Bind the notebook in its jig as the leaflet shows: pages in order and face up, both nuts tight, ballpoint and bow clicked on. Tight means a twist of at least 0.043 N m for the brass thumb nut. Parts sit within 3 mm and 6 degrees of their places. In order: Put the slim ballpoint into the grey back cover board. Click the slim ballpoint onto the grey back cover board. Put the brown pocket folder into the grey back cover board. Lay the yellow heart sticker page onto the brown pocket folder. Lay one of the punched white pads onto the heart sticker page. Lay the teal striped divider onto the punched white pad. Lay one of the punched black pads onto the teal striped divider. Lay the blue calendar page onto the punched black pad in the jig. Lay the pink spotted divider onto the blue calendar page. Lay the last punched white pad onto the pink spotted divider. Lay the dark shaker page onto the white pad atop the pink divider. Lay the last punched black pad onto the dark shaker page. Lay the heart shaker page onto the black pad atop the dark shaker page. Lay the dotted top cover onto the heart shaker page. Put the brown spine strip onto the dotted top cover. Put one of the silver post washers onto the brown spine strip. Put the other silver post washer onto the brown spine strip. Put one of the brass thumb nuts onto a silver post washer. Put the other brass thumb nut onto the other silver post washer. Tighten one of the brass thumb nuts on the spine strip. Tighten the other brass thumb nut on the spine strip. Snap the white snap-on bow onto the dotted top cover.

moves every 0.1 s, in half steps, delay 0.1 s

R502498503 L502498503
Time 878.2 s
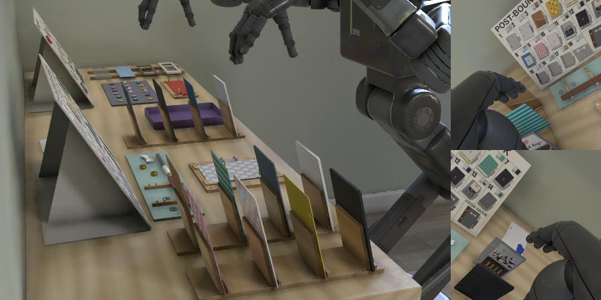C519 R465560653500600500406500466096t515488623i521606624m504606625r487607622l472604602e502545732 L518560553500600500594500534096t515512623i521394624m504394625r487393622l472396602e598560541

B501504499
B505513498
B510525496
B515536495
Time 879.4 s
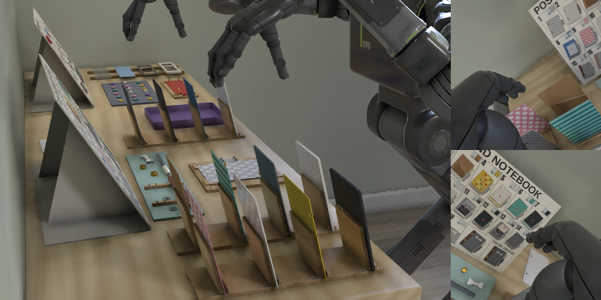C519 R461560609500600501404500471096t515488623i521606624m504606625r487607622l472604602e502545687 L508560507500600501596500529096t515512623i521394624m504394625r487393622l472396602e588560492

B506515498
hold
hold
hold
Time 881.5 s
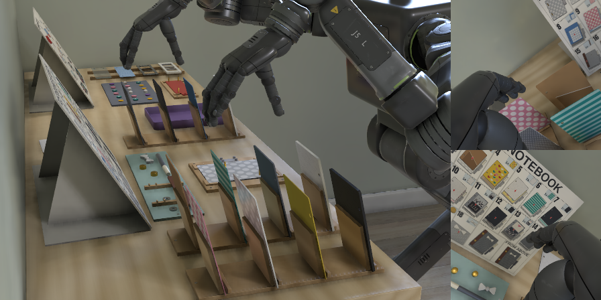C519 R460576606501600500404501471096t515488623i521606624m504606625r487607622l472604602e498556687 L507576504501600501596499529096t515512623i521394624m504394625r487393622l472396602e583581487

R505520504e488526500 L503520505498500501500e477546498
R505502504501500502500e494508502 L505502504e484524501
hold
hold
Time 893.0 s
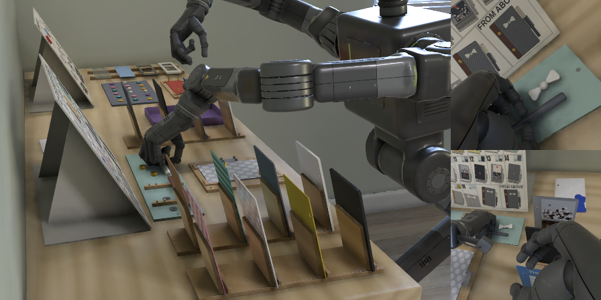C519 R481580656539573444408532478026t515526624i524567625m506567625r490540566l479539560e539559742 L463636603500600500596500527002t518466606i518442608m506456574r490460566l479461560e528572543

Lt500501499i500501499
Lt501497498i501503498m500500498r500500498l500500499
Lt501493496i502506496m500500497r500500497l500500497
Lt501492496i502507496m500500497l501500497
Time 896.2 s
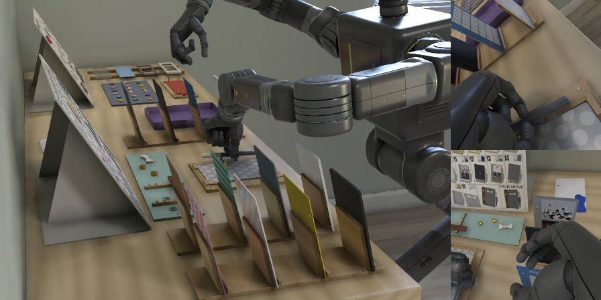C519 R481580656539573444408532478026t515526624i524567625m506567625r490540566l479539560e539559742 L502632609500600500532500405000t518464606i519445608m507455563r490457556l478458551e541575515

hold
hold
hold
Lt501494498i501507496
Lt500498499i500503498
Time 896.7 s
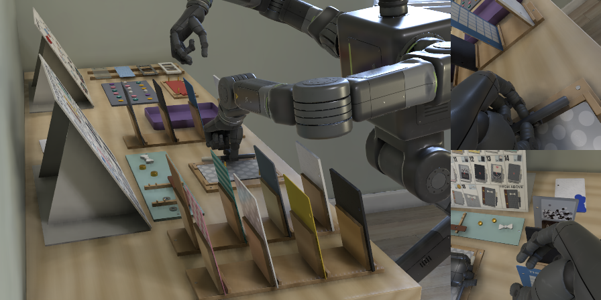C519 R481580656539573444408532478026t515526624i524567625m506567625r490540566l479539560e539559742 L502634609500600500532500405000t518464606i519445608m507455563r490457556l478458551e541575515

L503498498500498500500t500501500i500499500
Lt500501500
Lt500502500i500498500
Lt500503500i500498500
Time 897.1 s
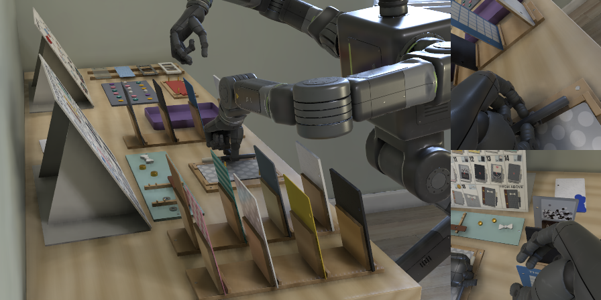C519 R481580656539573444408532478026t515526624i524567625m506567625r490540566l479539560e539559742 L502634609500600500533500406002t517466606i519443608m507455563r490457556l478458551e541575515

Lt500505501i499494500m500500502r500501501l500501501
Lt500503500m500501506r500501502
Lt500501500r500502506l501502505
Lt500499500m500500506r500501504l500501503
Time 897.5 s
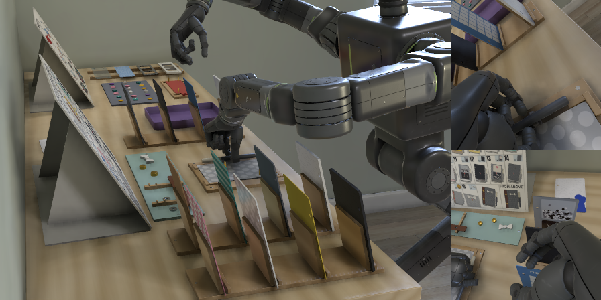C519 R481580656539573444408532478026t515526624i524567625m506567625r490540566l479539560e539559742 L502634609500600500533500406009t517470606i518437608m507456568r490459558l478460553e541575515

Li500500499m500500506l501501506
L502496499r500502503
Lr500502503l501501504
Lr500501503
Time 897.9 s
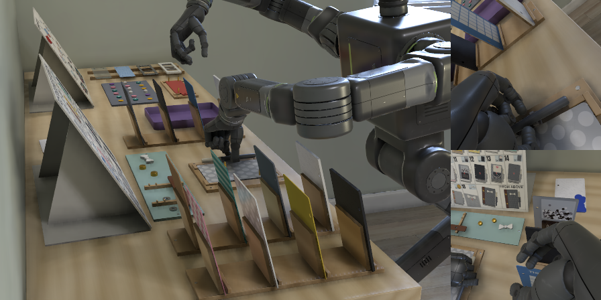C519 R481580656539573444408532478026t515526624i524567625m506567625r490540566l479539560e539559742 L502633609500600500533500406008t517469606i518437608m507456574r490461564l479461559e541575515

L502494499l500500501
L502488499r500499501
L502484499501502502500r500499501
L498484497500506500500r500499501
L494488494500510500500
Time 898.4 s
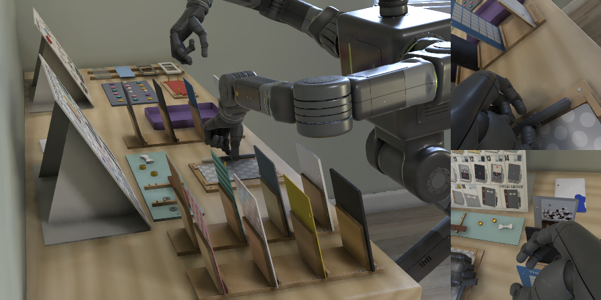C519 R481580656539573444408532478026t515526624i524567625m506567625r490540566l479539560e539559742 L502632609500600500532500405008t517469606i518437607m507456574r490460565l479461560e541574515

L492492495500508500500
L498496497
hold
hold
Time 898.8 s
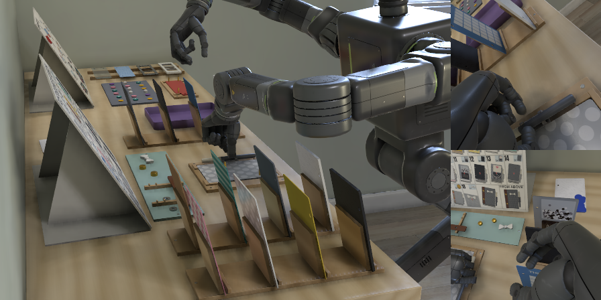C519 R481580656539573444408532478026t515526624i524567625m506567625r490540566l479539560e539559742 L500630608500600500528500404008t517469606i518437607m507456574r490460566l479461560e541575515

Lt500495500i500505500
hold
L502500499i500505500
Lt500498500i501505500
Li501505500
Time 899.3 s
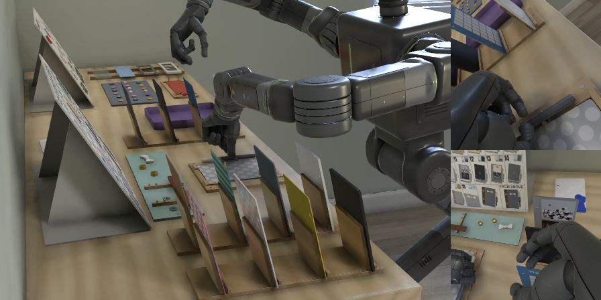C519 R481580656539573444408532478026t515526624i524567625m506567625r490540566l479539560e539559742 L500631608500600500528500404000t517464606i518442608m507456574r490460566l479461560e541575515

Lt500499500i501505500
Lt500498500i500504500
Lt500497500
Lt500496500
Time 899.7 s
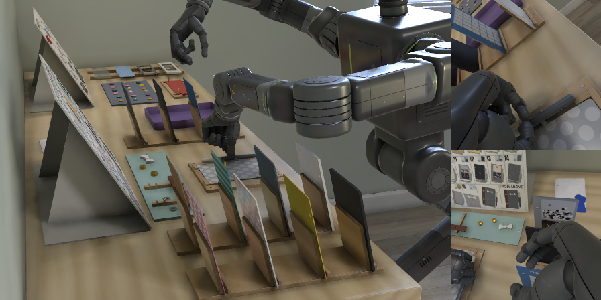C519 R481580656539573444408532478026t515526624i524567625m506567625r490540566l479539560e539559742 L500631608500600500528500404000t517463607i519448608m507456574r490460566l479461560e541575515

Lt500495500
L502500499t500500499i500501499
Lt501498498i501504498m500500499r500500499l500500498
L502504499m500500497r500500497l500500497
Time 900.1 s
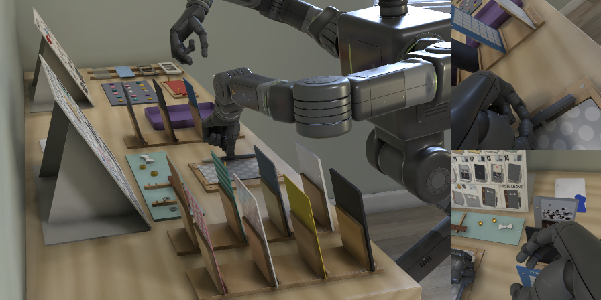C519 R481580656539573444408532478026t515526624i524567625m506567625r490540566l479539560e539559742 L500631608500600500528500404000t517460607i519448608m507456574r490460565l479461560e541575515

L502506499m500500497
L503512498t500498499m500500497r500500497l500499498
L503514498i500502499m500500497r499499498l500499498e498502504
L503518498t501490495i501509495m500500498
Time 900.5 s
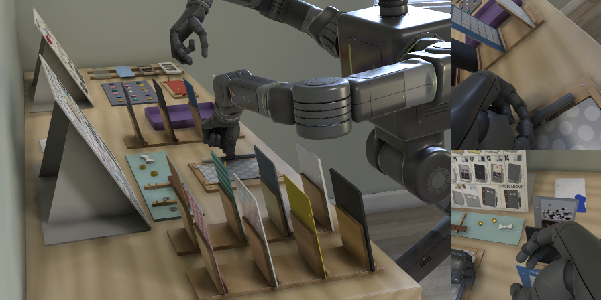C519 R481580656539573444408532478026t515526624i524567625m506567625r490540566l479539560e539559742 L500632608500600501528501404000t518461606i520450607m507456570r490460562l478460556e541575515

L503522498t502482490i503515490m500500498r500499498l501500498
L503524498t503479487i504518487m500500497r500499497l501499498
Ll501499498
Lm500500497r500499497l500499498
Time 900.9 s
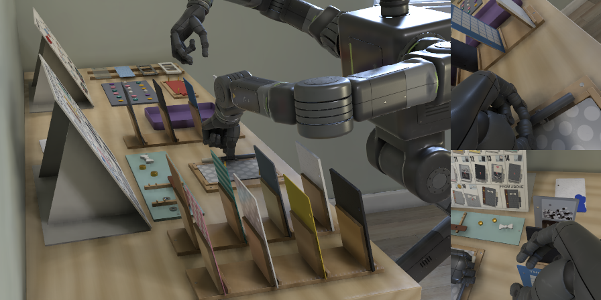C519 R481580655539573444408532478026t515526624i524567625m506567625r490540566l479539560e539559742 L500632608499600501528501404000t517460604i520450606m507456567r490458559l479459554e541575516

Ll500500498
Lm500499498r500499498l500500498
Lm500499498
Ll500499499
L502520496i504517488
L502510496t502487493i502510493m500500502r500501502l500501501
L503500498t500501500i499495500m500501506r500503504l500501503
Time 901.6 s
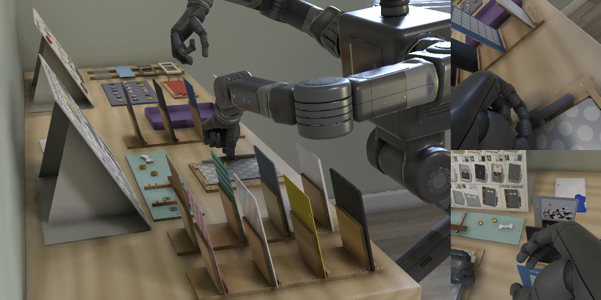C519 R481580656539573444408532478026t515526624i524567625m506567625r490540566l479539560e539559742 L500632608500600501528501404000t517460604i520450606m507455563r490457556l478458551e541575516

L503490498t500512502i498484502m499501509r500502508l501502507
L503478498i497483502m499501505r500501507l501501504
L503460498t500511503i498488502m500500502
L503448498t500505500m500500502r500500502l500500502
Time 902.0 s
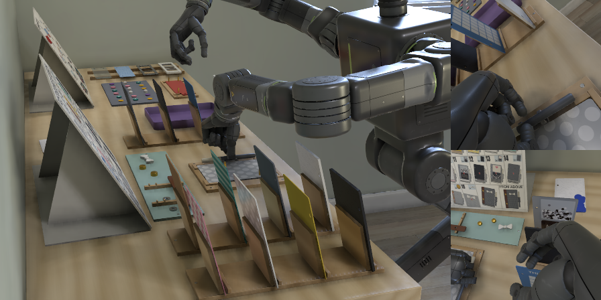C519 R481580656539573444408532478026t515526624i524567625m506567625r490540566l479539560e539559742 L500630608500600500528500404010t517470606i517435607m506457571r490460564l479460557e541574515

L502442499t500502500m500500504
L502448499m500500503e500468500
L502466499l500500501
hold
